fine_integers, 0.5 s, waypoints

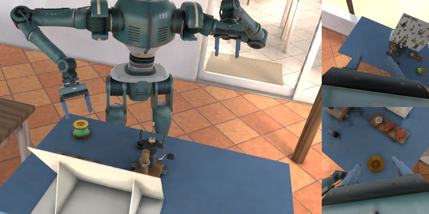R 315 -314 120, 45 19 -87, 39 -92 0, 90. L 398 267 435, 69 -18 -70, -25 -97 -1, 68. Base. Camera 1524 -261 970, -81 20 -56, 19 98 9
31484,-31405,11972,-28836,-5883,-7608,8991,39845,26708,43523,27891,-3604,11749,6831,0,0,0

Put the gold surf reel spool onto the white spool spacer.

31571,-30898,6438,-28772,-5822,-7614,8991,39846,26703,43524,27891,-3605,11752,6830,-3,6,0
